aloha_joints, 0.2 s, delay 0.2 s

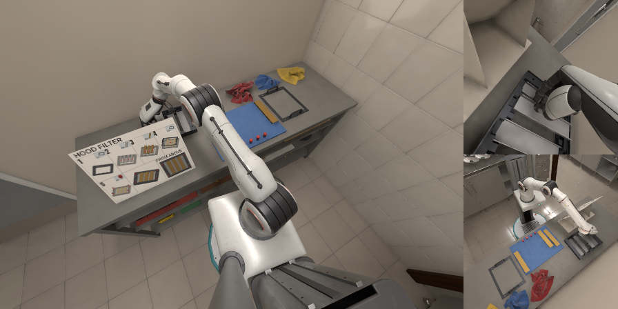R joints -20 61 56 -120 -68 99, 714 369 905, 7 -1 -100, -12 99 -2, 0, tips 21 58 176, 34 75 177, 9 75 177, -14 61 80, -31 60 72. Torso joints 591. Base. Camera 6 137 1640, 47 -15 -87, -31 -95 0
[-0.345, 1.059, 0.976, -2.098, -1.188, 1.731, 0.00, 0.021, 0.058, 0.176, 0.034, 0.075, 0.177, 0.009, 0.075, 0.177, -0.014, 0.061, 0.080, -0.031, 0.060, 0.072, 0.591, 0.000, 0.000, 0.000]

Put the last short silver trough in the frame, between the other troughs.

[-0.347, 1.069, 0.992, -2.100, -1.162, 1.704, 0.00, 0.024, 0.082, 0.165, 0.031, 0.063, 0.172, 0.008, 0.064, 0.171, -0.014, 0.062, 0.079, -0.031, 0.060, 0.073, 0.591, 0.000, 0.000, 0.000]
